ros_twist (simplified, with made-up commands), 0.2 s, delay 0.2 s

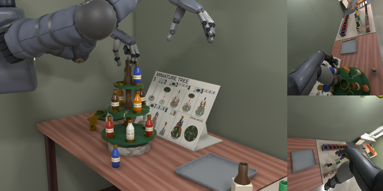R 555 -357 1294, 0 0 -100, 90 -45 0, 96, tips 15 -12 123, 21 106 124, 4 106 125, -13 107 122, -28 104 102. L 476 23 1162, 0 0 -100, -82 58 0, 32, tips 15 -23 125, 24 -70 125, 7 -70 125, -10 -40 66, -22 -39 60. Base. Camera 34 -1324 1409, 35 90 -26, 93 -36 0

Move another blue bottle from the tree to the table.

right_twist: {linear: {x: 0.000, y: 0.000, z: 0.000}, angular: {x: 0.00, y: 0.00, z: 0.00}}
right_gripper: {position: 0.096}
right_thumb: {thumb_x: 0.000, thumb_y: 0.000, thumb_z: 0.000}
right_index: {index_x: 0.000, index_y: 0.000, index_z: 0.000}
right_middle: {middle_x: 0.000, middle_y: 0.000, middle_z: 0.000}
right_ring: {ring_x: 0.000, ring_y: 0.000, ring_z: 0.000}
right_little: {little_x: 0.000, little_y: 0.000, little_z: 0.000}
left_twist: {linear: {x: 0.069, y: 0.161, z: -0.011}, angular: {x: 0.00, y: 0.00, z: 0.00}}
left_gripper: {position: 0.032}
left_thumb: {thumb_x: 0.000, thumb_y: 0.000, thumb_z: 0.000}
left_index: {index_x: 0.000, index_y: 0.000, index_z: 0.000}
left_middle: {middle_x: 0.000, middle_y: 0.000, middle_z: 0.000}
left_ring: {ring_x: 0.000, ring_y: 0.000, ring_z: 0.000}
left_little: {little_x: 0.000, little_y: 0.000, little_z: 0.000}
cmd_vel: {linear: {x: 0.000, y: 0.000}, angular: {z: 0.00}}
